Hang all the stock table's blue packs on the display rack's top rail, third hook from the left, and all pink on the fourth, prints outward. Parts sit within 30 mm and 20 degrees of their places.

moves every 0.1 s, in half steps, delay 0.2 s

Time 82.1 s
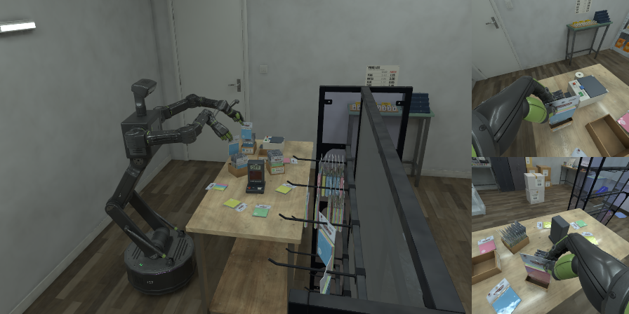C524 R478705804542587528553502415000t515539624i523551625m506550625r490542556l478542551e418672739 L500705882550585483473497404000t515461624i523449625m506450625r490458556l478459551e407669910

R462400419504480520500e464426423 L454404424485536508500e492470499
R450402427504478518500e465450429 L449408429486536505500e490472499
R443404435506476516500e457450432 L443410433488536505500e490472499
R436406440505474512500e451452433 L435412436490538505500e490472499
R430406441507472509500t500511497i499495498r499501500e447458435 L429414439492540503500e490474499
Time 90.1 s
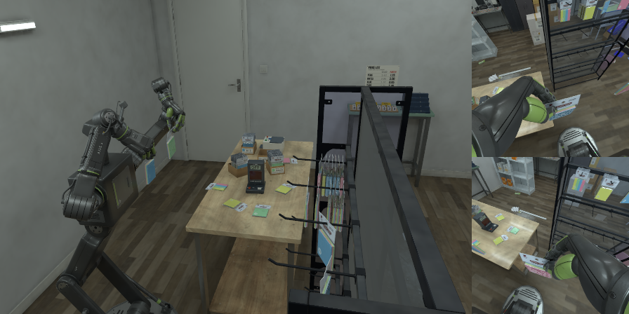C524 R408633564496587549598514483000t515539624i523551625m507550626r490543556l478542551e369645495 L421634639480587456402486517000t514461624i524449626m506450625r490457556l478459551e406643716

B528459498
B531455498
B533451498
B535448497
L497498496 B537446497
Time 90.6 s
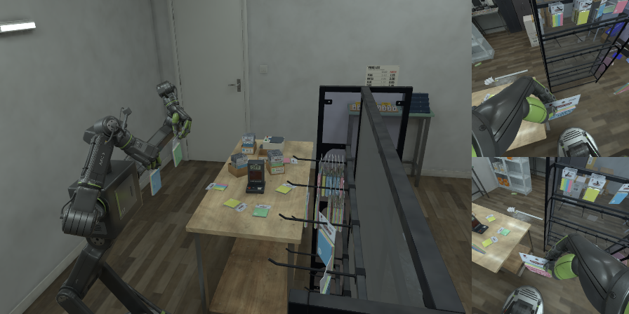C524 R419633540496587548597514482000t515539624i523551625m507550626r490543556l478542551e379645470 L432634615480587456403486518000t514461624i524449626m506450625r490457556l478459551e418643690

B538445497
B540442497
R496498503 B541440497
B541440497
B541440497
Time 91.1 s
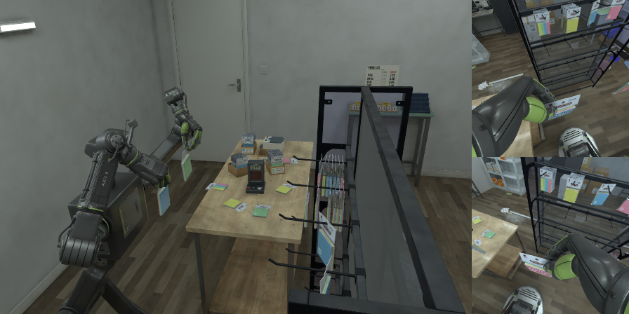C524 R433633505497587549597514481000t515539624i523551625m507550626r490543556l478542551e393645435 L447634580479587456403486519000t514461624i524449626m506450625r490457556l478459551e434643655

B542439497
B542439497
B540441497
B539442497
Ri499496498m498493496 B539443497
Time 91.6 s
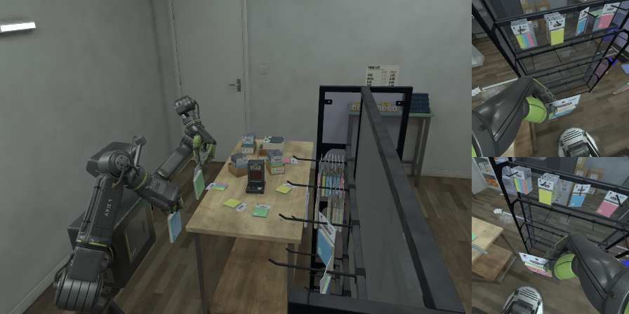C524 R448633467497587549597514480000t515539624i523551625m507550626r490543556l478542551e407645398 L463634542478587457403486520000t514461624i524449626m506450625r490457556l478459551e450643618

Lt499490496 B538446497
B535449498
B533451498
B531454498
B529458498
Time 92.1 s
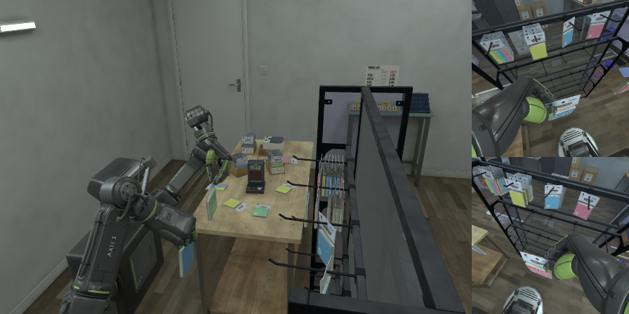C524 R461633433498587549597514479000t515539624i524552625m505550625r490543556l478542551e419645366 L477634508478587457403486521000t514461624i523449626m506450625r490457556l478459551e464643585

B527462498
B523466498
Ri499495498m500494497 B520470498
B517476499
B514481499
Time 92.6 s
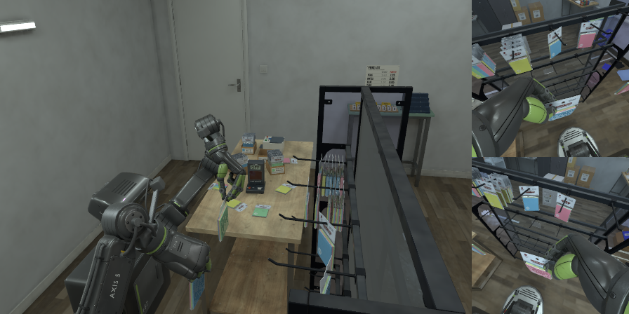C524 R469633411498587549597514479000t515539624i524552625m505550625r490543556l478542551e426645346 L485634485478588457403486522000t514461624i523449626m506450625r490457556l478459551e473643565

B510485499
B507490499
B503495500
hold
hold
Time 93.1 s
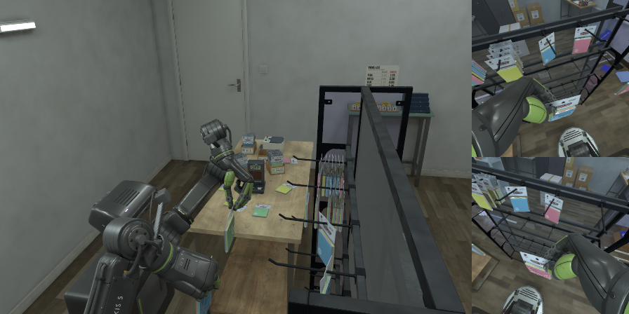C524 R474633399498587549597514478000t515539624i524552625m506550625r490543556l478542551e430645335 L490634473478587457404486522000t514461624i523449626m506450625r490457556l478459551e477643554

hold
hold
hold
hold
hold
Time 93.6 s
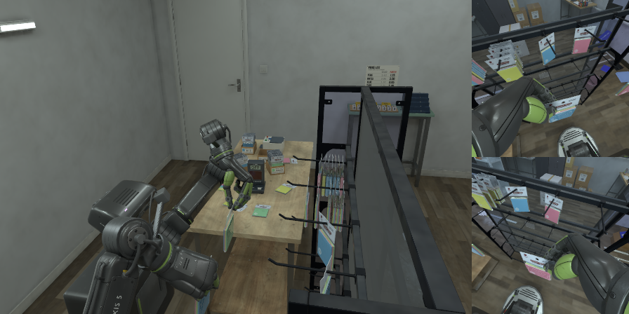C524 R473633400498587549597514478000t515539624i524552625m506550625r490543556l478542551e430645335 L490634474478587457403486522000t514461624i523449626m506450625r490457556l478459551e477643554

hold
hold
hold
L498498500
hold
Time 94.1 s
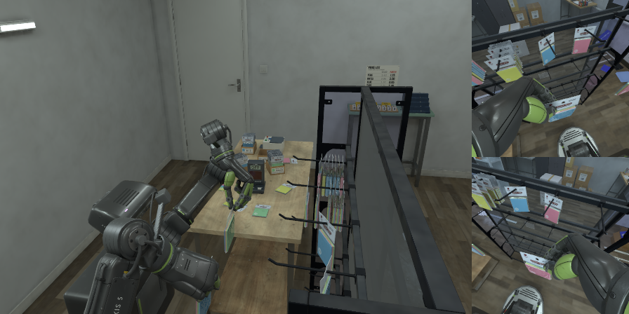C524 R473633399498587549597514478000t515539624i524552625m506550625r490543556l478542551e430645335 L490634474478587457403486522000t514461624i523449626m506450625r490457556l478459551e477643554

R506496501 L505496497
R521492503 L518490490
R538486505500502500500 L534484480
R553480506 L549480472500502500500
R560478509t500511496m500495497 L558476468
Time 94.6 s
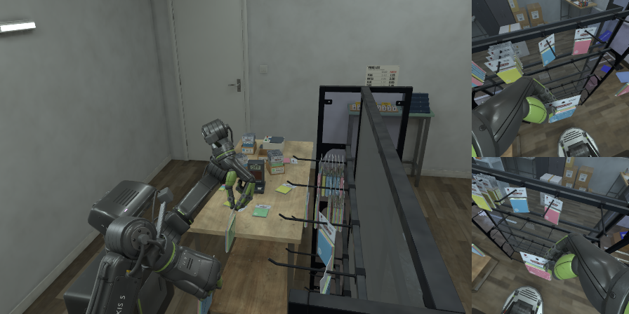C524 R477632400498587549597514478000t515539624i524552625m506550625r490543556l478542551e433644337 L493632472478587457404486522000t514461624i523449626m506450625r490457556l478459551e479642550

R564478510500502498500 L560474468t500491497i499505498
R561476508500504498500 L556476468500502500500
R560476509 L554476469
R551478509 L549478472
R543482507500502498500 L540480476
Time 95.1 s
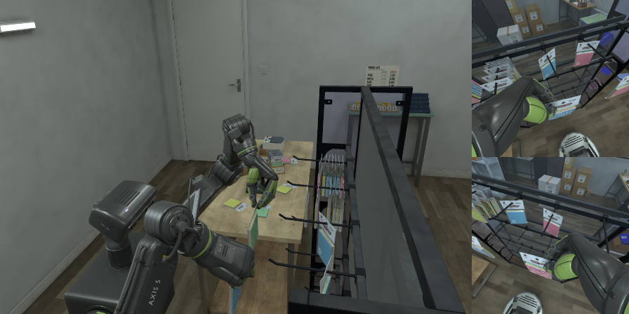C524 R494627402499587549596514476000t514539624i524552625m506550625r490543556l478542551e442639346 L509626464476587458404485524000t514461624i524450625m506450625r490457556l478459551e485638538

R526488504 L524486486e501488479
R509494502 L507492494
hold
hold
hold
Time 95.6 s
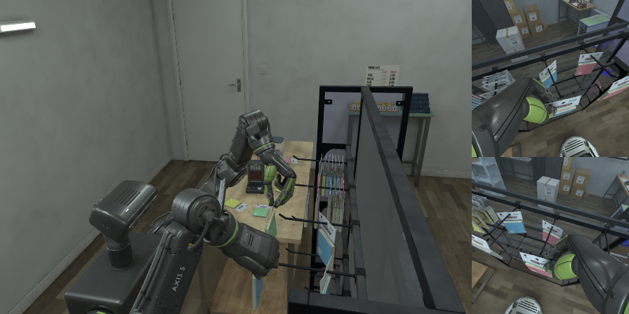C524 R503624403500587548596514476000t514539624i524552625m506550625r490543556l478542551e445637350 L517623459476587458404486524000t514461624i524450625m506450625r490457556l478459551e485635532

hold
hold
hold
hold
R506504501 L505504497
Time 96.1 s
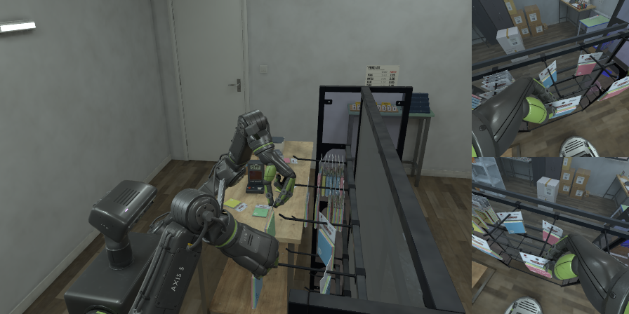C524 R503624403500587548596514475000t514539624i524552625m506550625r490543556l478542551e445637350 L517623459476587458404486524000t514461624i524450625m506450625r490457556l478459551e485635532

R516512500 L514512491498502499500
R520516497 L520516489
R518514496 L519514492
R513510495500502500500i498494498 L515512494
R511510495 L512510497
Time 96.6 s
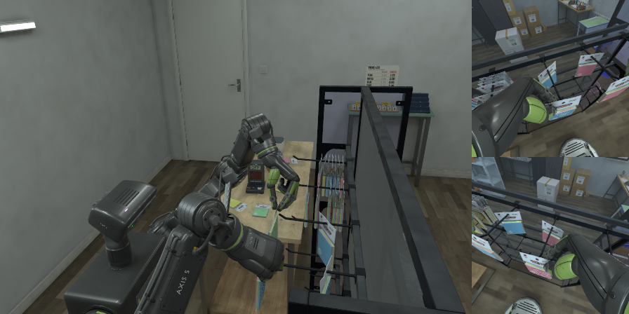C524 R507627403500588548596514475000t514539624i524552625m506550625r490543556l478542551e447639349 L521626457476587457404487525000t514461624i524450625m506450625r490457556l478459551e487637532

R511510495 L514510499t502490497i499502499
R511510495e500504498 L516510498
R507506496 L508506498
Li499504498
L494498501
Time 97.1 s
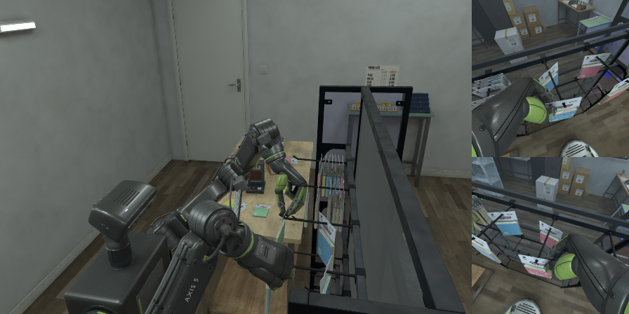C524 R511630401500588548596514475000t514539624i523551625m506551625r490543556l478542551e447640349 L526629457476587457404486525000t514461624i523449625m506449626r490457556l478459551e489639531

hold
hold
hold
hold
hold
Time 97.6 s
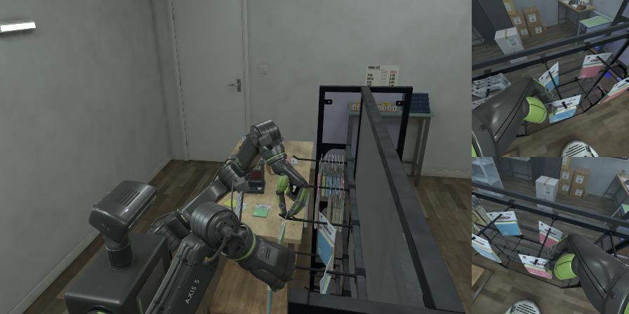C524 R510630401500587548596514475000t514539624i523551625m506551625r490543556l478542551e447640349 L525629457477587457404487525000t514461624i523449625m506449626r490457556l478459551e489639531

hold
R502500500500502498500 L502500500500498500500
R509502496499508496500 L510502498501492498500
R521502493499518494500 L521502495500482492500
R531500491498524490500 L529500493499474488500
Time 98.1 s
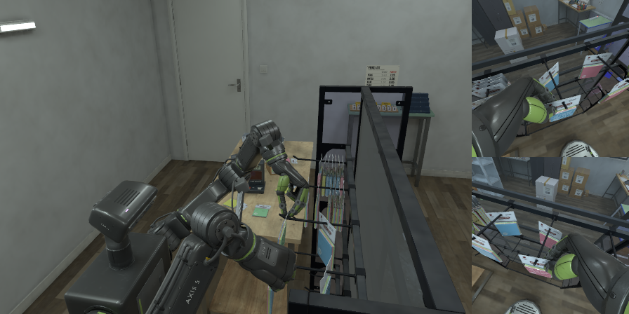C524 R511630401501588548596513473000t514539624i523551625m506551625r490543556l478542551e447641349 L526630456477587457404487524000t514461624i523449625m506449626r490457556l478459551e489639531

R535500492495526489500 L533500492499472488500
R535500492495526489500 L535500490499474488500
R541500490496516493500 L540500489498484492500e500492484
R544500488 L544500488500494498500
R548502487 L546500487
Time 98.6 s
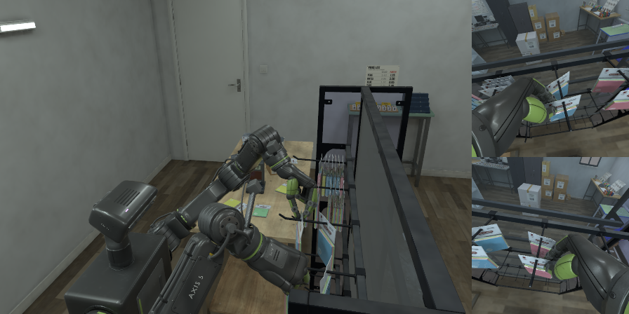C524 R521631398519588543588504453000t514539624i523551625m506551625r490543556l478542551e449640351 L536630454496588453400496502000t514461624i523449625m506449626r490457556l478459551e489638529

R546502485 L546502487
R537500489 L539500489
R525498492 L525498492
R511498495 L509498496
hold
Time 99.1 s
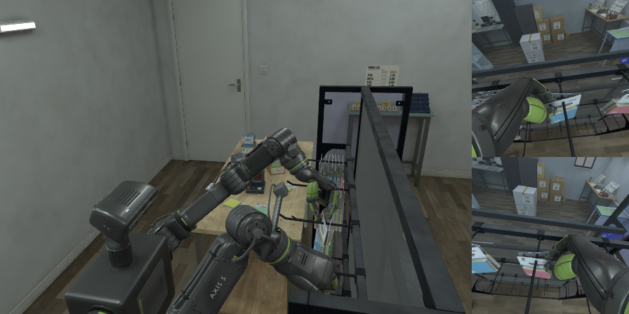C524 R534632395519588543588504453000t514539624i523550625m506551626r490543556l478542551e454640356 L549631451496588453400496501000t514461624i523449625m506449626r490457556l478459551e491637521

hold
hold
hold
hold
L498498499
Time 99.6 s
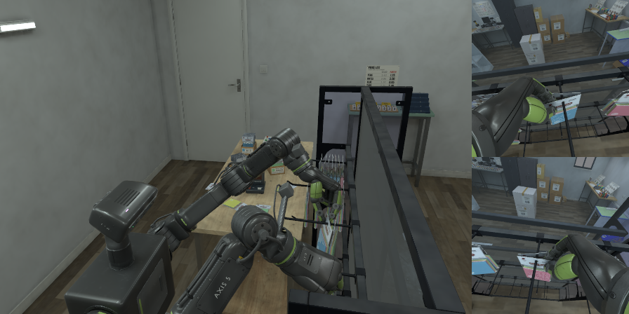C524 R535632395519588543588504453000t514539624i523550625m506551626r490543556l478542551e454640356 L549631451496588453400496501000t514461624i523449625m506449626r490457556l478459551e491638520

R497498497 Lt500491497m500506497
L498498499
hold
hold
L497498497
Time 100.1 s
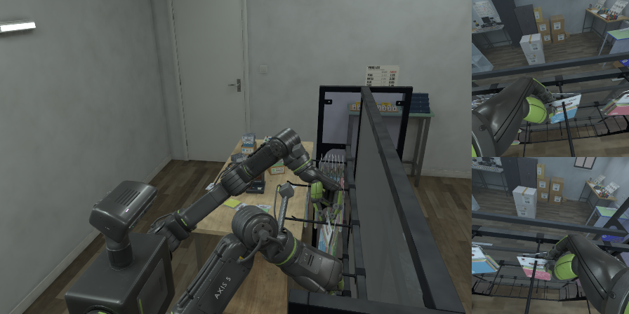C524 R535632395519588543588504453000t514539624i523550625m506551626r490543556l478542551e454640356 L550631451496588453400496501000t514461624i523449625m506449626r490457556l478459551e491638520

Rt501509497i500497499 Lt500492497i499503499m499505497
R494498499t500504499i500499500m500497499 L494498499t500497499i500501500m500502499
R492498500t500499500i500501500m500501500 L492498500t500501500i500499500m500499500
R488498501t500497500i500503500m500503500 L490498500t500503500i500497500m500497500
R488498501t500495500i500505500m500505500 L488496501t500505500i500495500m500495500
